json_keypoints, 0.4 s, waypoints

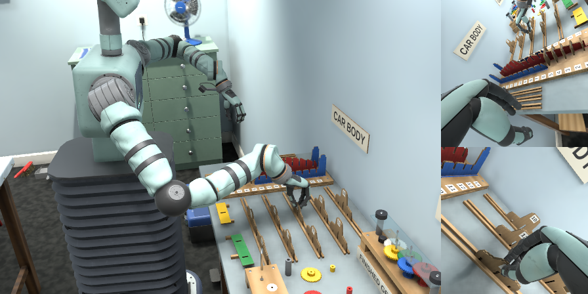R 547 -263 36, 3 0 -100, 100 7 3, 2, tips 13 31 105, 18 46 105, 3 45 106. L 407 192 137, 0 0 -100, -70 71 0, 30, tips 12 -18 105, 18 -60 106, 4 -61 105. Base. Camera 265 -1309 751, 5 90 -43, 100 -8 -5
{"right": {"points": [542.7, -262.8, 156.1, 535.9, -263.6, 35.8, 557.4, -261.9, 36.5], "thumb": [12.6, 31.1, 104.8], "index": [18.1, 45.7, 105.3], "middle": [3.1, 44.8, 106.3]}, "left": {"points": [407.4, 192.3, 257.0, 389.9, 210.0, 137.0, 425.0, 174.6, 137.0], "thumb": [12.5, -18.0, 104.8], "index": [17.9, -60.2, 106.0], "middle": [3.6, -60.5, 105.5]}, "base": [0.0, 0.0, 0.000]}

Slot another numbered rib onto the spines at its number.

{"right": {"points": [540.7, -256.0, 170.9, 534.7, -256.7, 50.6, 554.7, -255.1, 51.3], "thumb": [13.6, 42.3, 100.9], "index": [17.1, 40.9, 103.1], "middle": [4.1, 39.8, 104.0]}, "left": {"points": [407.7, 193.0, 257.1, 390.1, 210.7, 137.1, 425.2, 175.1, 137.2], "thumb": [12.2, -18.1, 104.8], "index": [17.9, -60.3, 106.0], "middle": [3.9, -60.9, 105.4]}, "base": [0.1, 0.5, 0.000]}
